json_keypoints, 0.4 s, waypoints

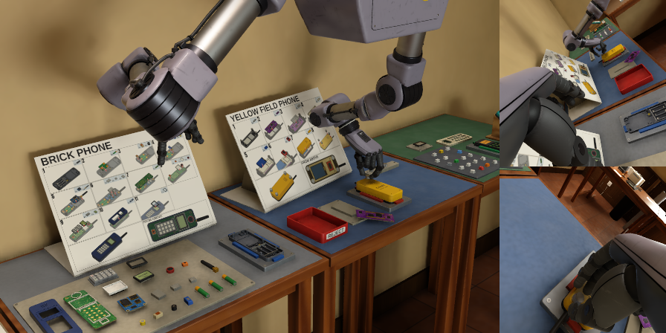R 306 -372 60, 1 0 -100, -96 -28 -1, 19, tips 15 30 124, 22 64 125, 5 63 125, -11 40 66, -27 37 59. L 320 280 293, 0 -17 -98, -18 97 -17, 96, tips 15 12 123, 26 -105 124, 5 -106 125, -16 -106 122, -40 -102 103. Base. Camera -834 987 767, 73 -58 -36, -63 -78 -3
{"right": {"points": [305.2, -371.9, 179.6, 324.7, -366.8, 59.7, 287.4, -377.6, 59.4], "thumb": [14.5, 29.6, 124.2], "index": [22.0, 63.9, 125.1], "middle": [5.0, 63.2, 125.0], "ring": [-11.3, 39.8, 65.8], "little": [-27.0, 37.4, 59.2]}, "left": {"points": [320.5, 301.2, 411.6, 310.1, 336.6, 283.5, 330.6, 224.2, 303.3], "thumb": [15.0, 12.0, 123.1], "index": [25.9, -105.5, 124.4], "middle": [5.0, -106.2, 125.3], "ring": [-16.1, -106.3, 121.7], "little": [-39.7, -102.0, 103.2]}, "base": [0.0, 0.0, 0.000]}

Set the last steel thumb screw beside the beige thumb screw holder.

{"right": {"points": [305.7, -371.7, 179.7, 322.5, -366.8, 59.7, 287.8, -376.1, 59.8], "thumb": [14.5, 32.6, 124.2], "index": [22.0, 61.9, 125.1], "middle": [5.0, 61.2, 125.0], "ring": [-11.4, 39.8, 65.9], "little": [-27.3, 37.6, 59.1]}, "left": {"points": [320.0, 301.6, 411.5, 309.4, 337.1, 283.5, 329.9, 224.7, 303.2]}}
